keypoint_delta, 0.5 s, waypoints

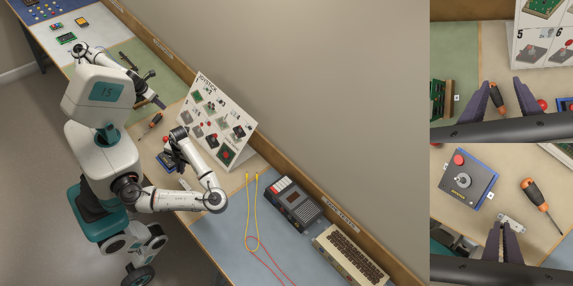R -87 1388 873, 0 100 0, 89 0 -45, 8. L -210 1351 1235, 40 88 25, 68 -10 -73, 50. Base. Camera 1483, 4 80 60, 100 -5 0

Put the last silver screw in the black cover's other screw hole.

R433478582503500486494500515 L500500500 B500500500
